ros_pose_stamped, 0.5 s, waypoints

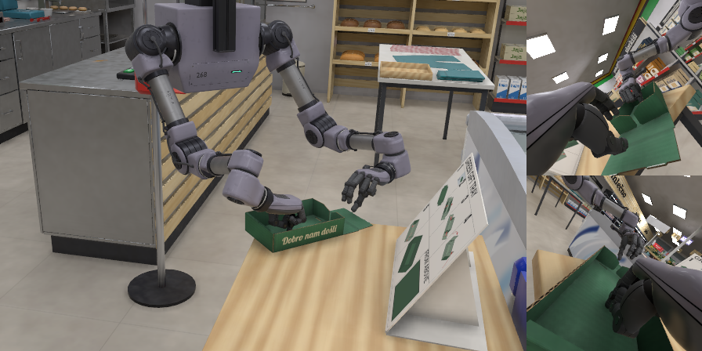R 538 -30 14, 7 33 -94, 3 94 33, 0, tips 21 44 80, 20 39 121, 5 44 75, -11 40 67, -27 37 59. L 546 164 55, 18 -67 -72, -18 69 -70, 42, tips 15 -18 125, 23 -75 126, 5 -75 125, -11 -40 66, -27 -38 60. Base. Camera 1658 -868 693, -78 52 -35, 54 84 3
right_pose: {position: {x: 0.5375, y: -0.0302, z: 0.0142}, orientation: {x: 0.022, y: 0.985, z: 0.168, w: 0.030}}
right_gripper: {position: 0.0000}
right_thumb: {thumb_x: 0.0213, thumb_y: 0.0439, thumb_z: 0.0803}
right_index: {index_x: 0.0197, index_y: 0.0386, index_z: 0.1206}
right_middle: {middle_x: 0.0050, middle_y: 0.0436, middle_z: 0.0746}
right_ring: {ring_x: -0.0113, ring_y: 0.0402, ring_z: 0.0665}
right_little: {little_x: -0.0270, little_y: 0.0372, little_z: 0.0593}
left_pose: {position: {x: 0.5455, y: 0.1638, z: 0.0546}, orientation: {x: -0.120, y: 0.919, z: -0.372, w: 0.051}}
left_gripper: {position: 0.0419}
left_thumb: {thumb_x: 0.0153, thumb_y: -0.0182, thumb_z: 0.1248}
left_index: {index_x: 0.0230, index_y: -0.0752, index_z: 0.1255}
left_middle: {middle_x: 0.0050, middle_y: -0.0749, middle_z: 0.1253}
left_ring: {ring_x: -0.0113, ring_y: -0.0401, ring_z: 0.0657}
left_little: {little_x: -0.0270, little_y: -0.0376, little_z: 0.0599}
base: {forward: 0.0000, left: 0.0000, turn_left: 0.000}

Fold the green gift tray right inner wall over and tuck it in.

right_pose: {position: {x: 0.5346, y: -0.0312, z: 0.0072}, orientation: {x: 0.022, y: 0.986, z: 0.166, w: 0.028}}
right_thumb: {thumb_x: 0.0215, thumb_y: 0.0431, thumb_z: 0.0808}
right_index: {index_x: 0.0197, index_y: 0.0401, index_z: 0.1208}
right_middle: {middle_x: 0.0050, middle_y: 0.0435, middle_z: 0.0745}
right_ring: {ring_x: -0.0115, ring_y: 0.0402, ring_z: 0.0664}
right_little: {little_x: -0.0269, little_y: 0.0372, little_z: 0.0592}
left_pose: {position: {x: 0.5014, y: 0.2031, z: 0.0431}, orientation: {x: -0.078, y: 0.920, z: -0.382, w: 0.033}}
left_thumb: {thumb_x: 0.0154, thumb_y: -0.0182, thumb_z: 0.1248}
left_index: {index_x: 0.0231, index_y: -0.0753, index_z: 0.1257}
left_middle: {middle_x: 0.0050, middle_y: -0.0750, middle_z: 0.1254}
left_ring: {ring_x: -0.0113, ring_y: -0.0408, ring_z: 0.0662}
left_little: {little_x: -0.0270, little_y: -0.0377, little_z: 0.0604}
base: {forward: -0.0001, left: 0.0000, turn_left: 0.000}
